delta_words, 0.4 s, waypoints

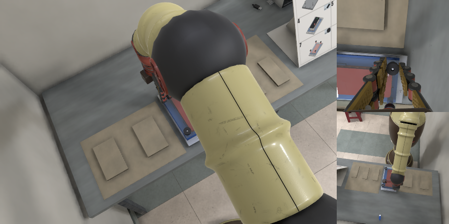R -124 834 469, 0 100 -1, -58 1 82, 24. Base. Camera 900, -12 90 43, 99 13 0

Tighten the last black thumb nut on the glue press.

R near 1 cw 52 close 10 B500500500
